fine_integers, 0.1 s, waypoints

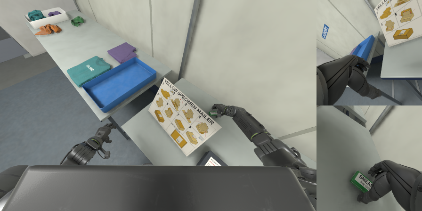R 523 -431 800, 0 0 -100, 100 8 0, 61, tips 13 3 105, 17 76 105, 3 76 105, -11 77 102, -23 78 91. L 311 261 924, 21 -3 -98, -97 14 -21, 62, tips 13 -2 104, 18 -76 105, 3 -77 105, -10 -77 102, -23 -79 90. Base. Head 0 57. Camera 122 0 1527, 54 0 -84, 0 -100 0
52307,-43122,79971,-21359,-23034,49,6061,1284,278,10495,1747,7571,10548,344,7628,10533,-1062,7699,10218,-2298,7786,9068,31098,26055,92379,-19649,22592,-2340,6185,1292,-214,10445,1766,-7645,10510,311,-7672,10496,-1026,-7746,10174,-2319,-7860,9038,0,0,0,49,10030

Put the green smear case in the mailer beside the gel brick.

52282,-43090,79844,-21317,-23042,21,6078,1245,287,10492,1744,7540,10546,340,7676,10532,-1065,7682,10219,-2295,7801,9095,31108,26037,92379,-19645,22588,-2351,6237,1299,-222,10447,1759,-7707,10524,325,-7641,10490,-1014,-7802,10121,-2372,-7914,9024,-11,1,0,8,10020
